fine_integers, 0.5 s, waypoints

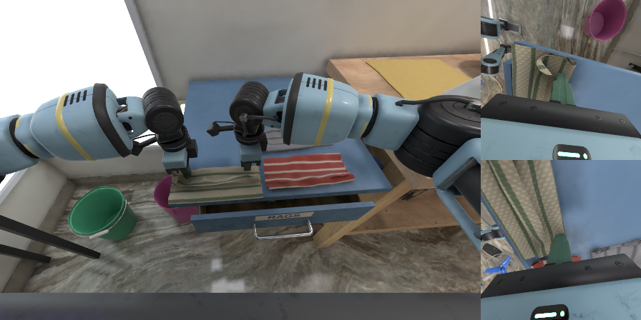R 525 -20 136, 0 0 -100, 99 10 0, 0. L 504 151 136, 0 0 -100, 99 11 0, 0. Base. Head 0 52. Camera 206 0 571, 62 0 -79, 0 -100 0
52511,-1954,13614,21065,23304,21,0,50405,15090,13604,-20957,-23376,33,0,0,0,0,-1,9062

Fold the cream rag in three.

49132,-2516,13314,21067,23300,26,10,47067,14597,13298,-20919,-23330,77,0,21,3,0,0,9055
